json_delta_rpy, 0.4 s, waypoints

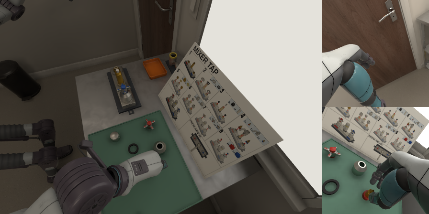R 694 -522 80, 1 0 -100, 100 -4 1, 20, tips 21 37 153, 34 77 155, 9 77 154. L 705 475 205, 0 0 -100, -100 0 0, 119, tips 22 14 152, 30 -130 154, 6 -130 154. Base. Camera 691 -611 618, 23 47 -85, 91 -41 2

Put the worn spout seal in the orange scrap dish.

{"right": {"position": {"x": 4.4, "y": 64.7, "z": 51.4}, "rotation": {"roll": 0.4, "pitch": 0.3, "yaw": -5.4}, "grip": 0.44, "thumb": {"thumb_x": -0.1, "thumb_y": -16.0, "thumb_z": 0.3}, "index": {"index_x": 0.0, "index_y": 17.0, "index_z": 0.0}, "middle": {"middle_x": 0.0, "middle_y": 17.2, "middle_z": 0.0}}, "left": {"position": {"x": 0.0, "y": 0.4, "z": -0.3}}, "base": {"forward": -0.1, "left": 0.0, "turn_left": 0.0}}
